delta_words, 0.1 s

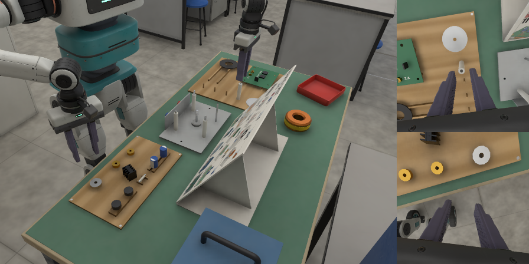R -289 650 647, 0 100 0, -79 0 -61, 45. L 188 578 1002, -1 100 0, -47 -1 -88, 28. Base. Camera 686, 3 65 76, 100 -5 0

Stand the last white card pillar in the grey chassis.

R right 0 L right 2 down 17 away 2 tipaway 0 B500500500
